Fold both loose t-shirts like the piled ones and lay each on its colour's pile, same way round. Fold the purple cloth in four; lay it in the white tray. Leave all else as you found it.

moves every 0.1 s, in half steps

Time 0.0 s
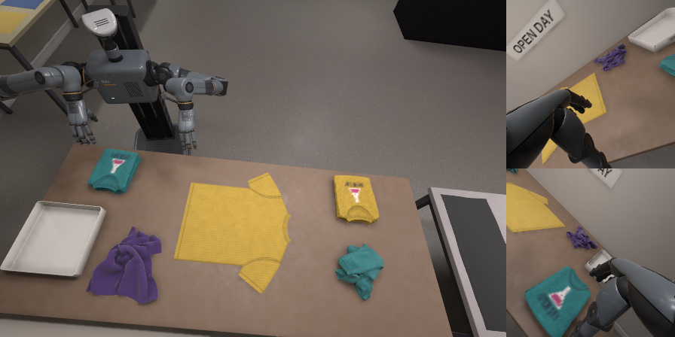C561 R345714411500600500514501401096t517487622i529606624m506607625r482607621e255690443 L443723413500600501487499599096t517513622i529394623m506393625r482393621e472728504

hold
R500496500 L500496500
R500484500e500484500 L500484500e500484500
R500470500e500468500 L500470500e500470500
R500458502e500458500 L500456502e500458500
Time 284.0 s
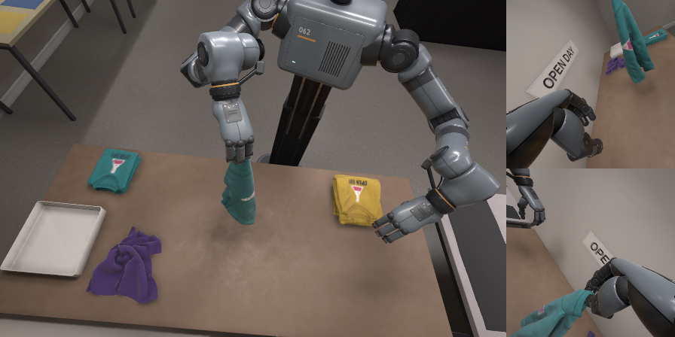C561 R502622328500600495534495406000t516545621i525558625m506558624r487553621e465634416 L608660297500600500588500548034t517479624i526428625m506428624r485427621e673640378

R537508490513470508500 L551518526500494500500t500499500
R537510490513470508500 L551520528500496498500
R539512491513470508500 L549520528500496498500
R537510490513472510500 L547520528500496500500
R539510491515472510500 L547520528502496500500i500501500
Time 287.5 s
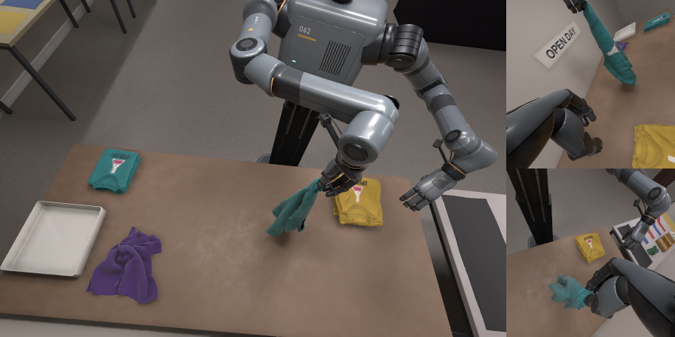C561 R557638316458589482582546534000t517545621i525559625m506558624r487553621e506598383 L649682327500600500578500562031t517477624i526430625m506429624r485429621e681645428

R526508499498468502500e525484495 L505506509
R526506501500468502500m500492496r500499500 L503502506500498500500
R524506501500468502500 L502500504
R518506500500472500500 L502500502500498500500
R512502499500480500500
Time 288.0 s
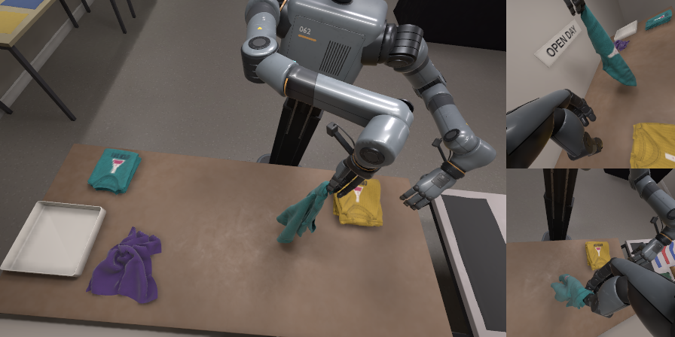C561 R563640316464589471569547555000t517545621i525559625m506558624r487552621e512596382 L650683328500600500577500563031t517477624i526430625m506429624r485429621e681645430

R506502501
L498500502
R500500500500500500500 L498500502
hold
hold
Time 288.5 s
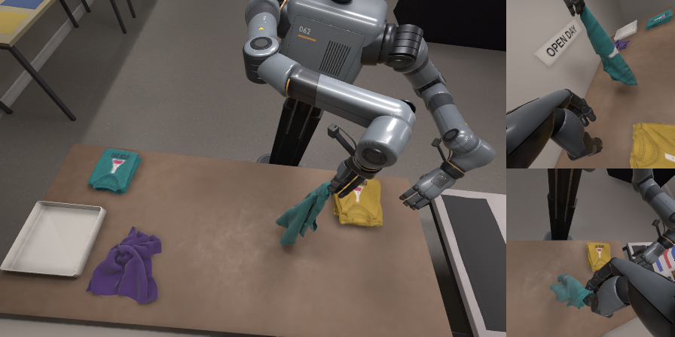C561 R564640316464588470568547557000t517545621i525559625m506558624r487552621e513596382 L650683329500600500577500563031t517477624i526430625m506429624r485429621e681645430

hold
hold
hold
hold
hold
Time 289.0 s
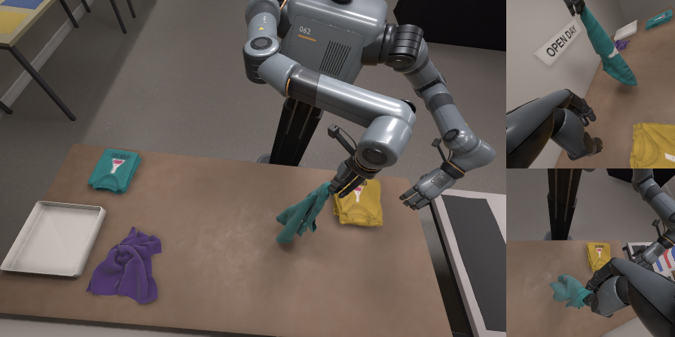C561 R564640316464588470568547557000t517545621i525559625m506558624r487552621e513596382 L650683329500600500577500563031t517477624i526430625m506429624r485429621e681645430

hold
hold
hold
hold
hold
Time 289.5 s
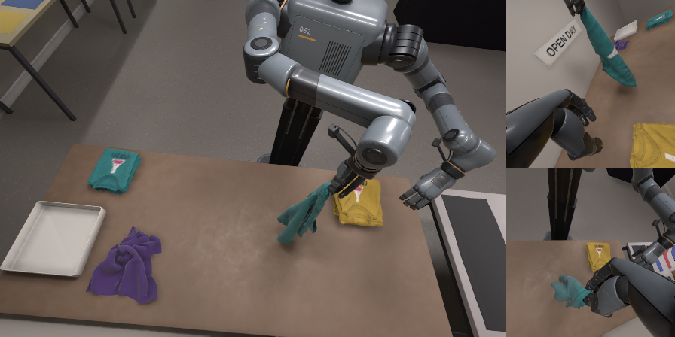C561 R564640316464588470568547557000t517545621i525559625m506558624r487552621e513596382 L650683329500600500577500563031t517477624i526430625m506429624r485429621e681645430

hold
hold
hold
hold
hold
